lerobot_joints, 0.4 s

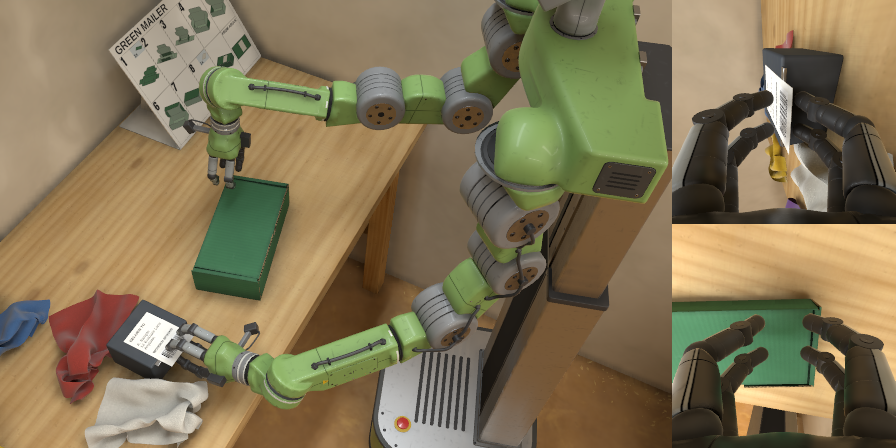R joints -12 24 56 22 41 -121 144, 636 -78 959, 8 0 -100, 0 -100 0, 35, tips 19 -25 147, 18 26 147, -18 25 147, -18 -25 147. L joints 32 -12 33 68 83 -59 -61, 618 324 899, 91 -27 -31, -30 9 -95, 19, tips 18 17 146, 18 -18 146, -18 -18 146, -18 18 146. Torso joints 744. Base. Camera 232 900 2113, 10 -61 -79, -98 -19 2
{"right_j1.pos": -12.5, "right_j2.pos": 24.3, "right_j3.pos": 55.7, "right_j4.pos": 22.3, "right_j5.pos": 40.6, "right_j6.pos": -121.0, "right_j7.pos": 143.6, "right_grip.pos": 28, "right_thumb_x.pos": 18.8, "right_thumb_y.pos": -25.4, "right_thumb_z.pos": 146.8, "right_index_x.pos": 18.4, "right_index_y.pos": 25.8, "right_index_z.pos": 147.2, "right_middle_x.pos": -18.4, "right_middle_y.pos": 25.1, "right_middle_z.pos": 147.0, "right_ring_x.pos": -18.4, "right_ring_y.pos": -25.2, "right_ring_z.pos": 146.9, "left_j1.pos": 32.2, "left_j2.pos": -12.4, "left_j3.pos": 33.4, "left_j4.pos": 67.8, "left_j5.pos": 83.3, "left_j6.pos": -58.9, "left_j7.pos": -60.7, "left_grip.pos": 15, "left_thumb_x.pos": 18.2, "left_thumb_y.pos": 17.2, "left_thumb_z.pos": 146.5, "left_index_x.pos": 18.4, "left_index_y.pos": -18.0, "left_index_z.pos": 146.2, "left_middle_x.pos": -18.4, "left_middle_y.pos": -17.6, "left_middle_z.pos": 146.3, "left_ring_x.pos": -18.4, "left_ring_y.pos": 17.5, "left_ring_z.pos": 146.4, "t1.pos": 743.6, "forward.pos": 0.0, "left.pos": 0.0, "turn_left.pos": 0.0}

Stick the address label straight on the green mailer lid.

{"right_j1.pos": -12.5, "right_j2.pos": 24.2, "right_j3.pos": 55.7, "right_j4.pos": 22.3, "right_j5.pos": 40.6, "right_j6.pos": -121.0, "right_j7.pos": 143.6, "right_grip.pos": 28, "right_thumb_x.pos": 18.8, "right_thumb_y.pos": -25.5, "right_thumb_z.pos": 146.8, "right_index_x.pos": 18.4, "right_index_y.pos": 25.3, "right_index_z.pos": 147.3, "right_middle_x.pos": -18.4, "right_middle_y.pos": 25.2, "right_middle_z.pos": 147.0, "right_ring_x.pos": -18.4, "right_ring_y.pos": -25.3, "right_ring_z.pos": 146.9, "left_j1.pos": 32.1, "left_j2.pos": -12.2, "left_j3.pos": 33.3, "left_j4.pos": 67.6, "left_j5.pos": 83.2, "left_j6.pos": -58.7, "left_j7.pos": -60.7, "left_grip.pos": 4, "left_thumb_x.pos": 18.2, "left_thumb_y.pos": 9.4, "left_thumb_z.pos": 146.5, "left_index_x.pos": 18.4, "left_index_y.pos": -11.0, "left_index_z.pos": 146.8, "left_middle_x.pos": -18.4, "left_middle_y.pos": -9.0, "left_middle_z.pos": 146.9, "left_ring_x.pos": -18.4, "left_ring_y.pos": 10.0, "left_ring_z.pos": 146.7, "t1.pos": 743.6, "forward.pos": 0.0, "left.pos": 0.0, "turn_left.pos": 0.0}
